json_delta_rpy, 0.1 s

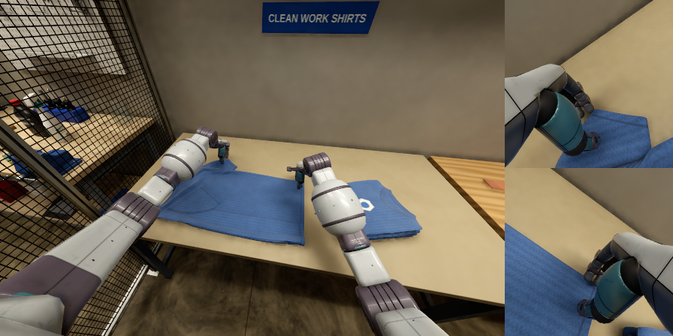R 822 -120 35, 0 0 -100, 100 1 0, 36, tips 21 30 153, 30 86 154, 6 86 154. L 942 326 37, 0 -1 -100, -100 -1 0, 38, tips 21 -29 153, 30 -87 155, 6 -88 155. Base. Head 10 42. Camera 182 15 680, 73 13 -67, 17 -98 0

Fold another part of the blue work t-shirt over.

{"right": {"position": {"x": -1.4, "y": 0.1, "z": -1.6}, "rotation": {"roll": 0.5, "pitch": 0.1, "yaw": -0.5}}, "left": {"position": {"x": -2.9, "y": -1.5, "z": -1.3}}}
